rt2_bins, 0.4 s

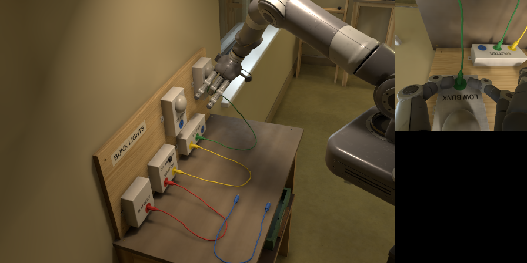R 825 -52 197, 45 30 -84, -46 89 7, 25, tips 0 -25 158, 30 124 157, 0 23 160, -30 124 157. Camera -273 885 976, 66 -50 -56, -64 -76 -7

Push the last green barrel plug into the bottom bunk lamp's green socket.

0 124 127 119 128 128 130 215 128 128 128 128 128 128 128 127 128 128 128 128
